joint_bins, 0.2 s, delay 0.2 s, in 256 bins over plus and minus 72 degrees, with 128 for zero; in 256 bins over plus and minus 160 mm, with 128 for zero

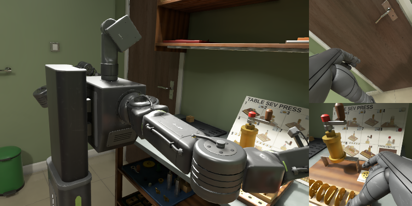R joints 102 104 -101 87 140 -70 -14, 383 -489 991, -4 71 -70, 100 6 0, 59, tips 12 -9 104, 12 88 104, 6 37 62, -9 34 55, -18 33 50. L joints 115 130 -84 117 77 -63 10, 293 607 1054, 31 14 -94, -85 -40 -34, 81, tips 13 10 103, 18 -89 104, 3 -90 105, -11 -90 102, -24 -88 86. Torso joints 657. Base. Camera -286 -712 1304, 60 76 -24, 80 -60 6

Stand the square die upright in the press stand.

128 128 133 128 127 123 132 189 128 128 128 128 128 128 128 128 128 128 128 128 128 128 128 128 128 128 128 128 128 128 255 128 128 128 128 128 128 128 128 128 128 128 128 128 128 128 128 128 128 128
